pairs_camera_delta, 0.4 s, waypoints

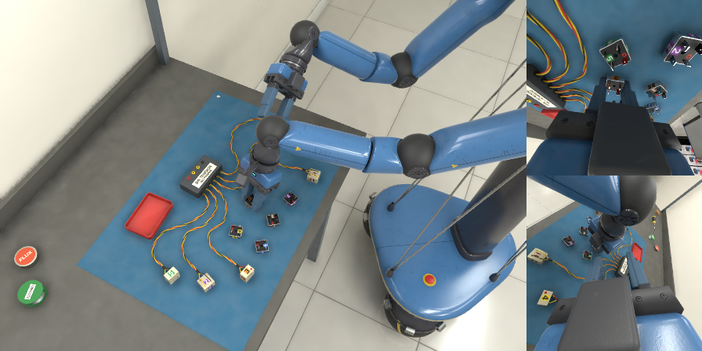R 20 -140 1104, -38 92 -12, -70 -37 -61, 43. L -30 62 1157, -23 71 67, 69 60 -40, 28. Camera 1011, 1 -56 -83

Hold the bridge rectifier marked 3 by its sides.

R: position x=+0 y=+0 z=+0 | L: position x=+4 y=-30 z=-37 rotation rx=+7.4 ry=-2.5 rz=-6.7 grip=-28
